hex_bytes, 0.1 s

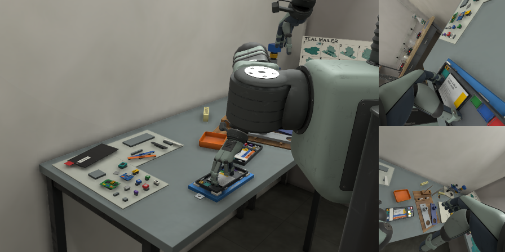R 290 215 1161, 0 100 0, -9 0 100, 81, tips 13 -10 103, 18 89 104, 3 90 105, -11 90 102. L 133 590 1035, 8 99 -7, 64 0 77, 73, tips 12 4 104, 20 -82 106, 5 -82 105, -8 -34 54. Base. Camera 618, 2 38 92, 100 -5 0

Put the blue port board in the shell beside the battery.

8008008008008008000008008008008008008008008008008008008007FE8037D1800800800193800800800800800800800800800800800800800800800
